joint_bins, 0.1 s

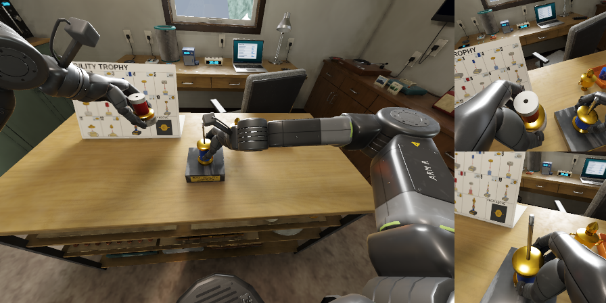R joints 105 50 -98 123 -133 59 -68, 523 -93 94, 14 52 -85, 97 -24 2, 43, tips 16 17 124, 22 75 126, 4 76 126, -13 69 122, -28 71 110. L joints 88 32 -47 100 71 -86 58, 550 58 236, -8 -45 -89, -98 18 0, 50, tips 15 -15 124, 21 -79 125, 4 -81 125, -12 -74 122, -27 -77 110. Torso joints 186. Base. Camera 156 -28 470, 65 -26 -71, -32 -95 5

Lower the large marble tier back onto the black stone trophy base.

129 137 128 132 131 126 123 188 128 124 128 128 132 128 128 133 128 128 134 128 128 131 127 128 128 128 128 128 128 128 93 128 128 128 128 128 128 128 128 128 128 128 128 128 128 128 128 128 128 128
